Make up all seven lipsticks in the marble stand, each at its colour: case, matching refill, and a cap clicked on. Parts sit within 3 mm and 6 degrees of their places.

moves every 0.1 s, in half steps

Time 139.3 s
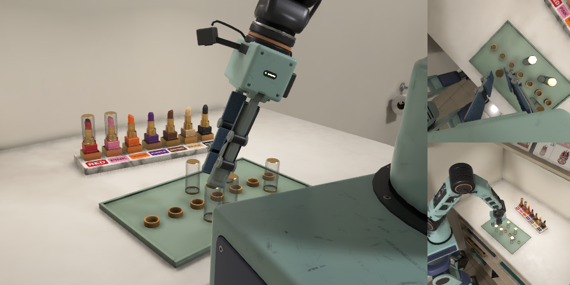C519 R502560389467594493479500598032e560421358

R498528502
R498532502
R500524500
R500514498
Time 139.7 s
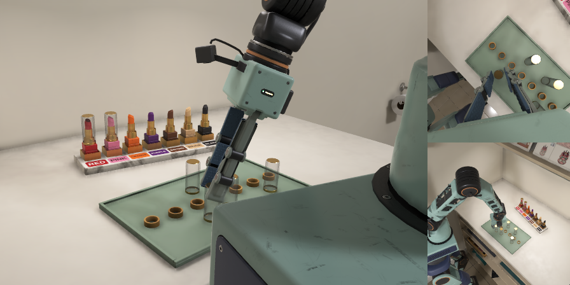C519 R502566389466594493479500598032e559425363

R502506500
hold
R500500500
R500500500500500500489
hold
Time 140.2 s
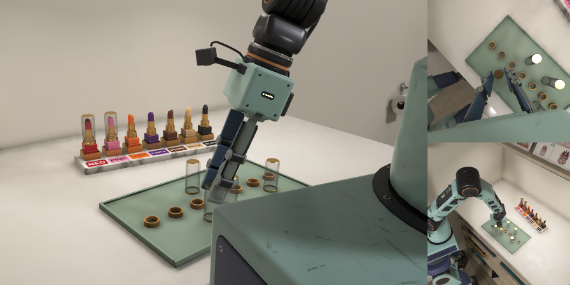C519 R502566389467594493479500598032e559425363

hold
hold
hold
hold
R496476504500502500500
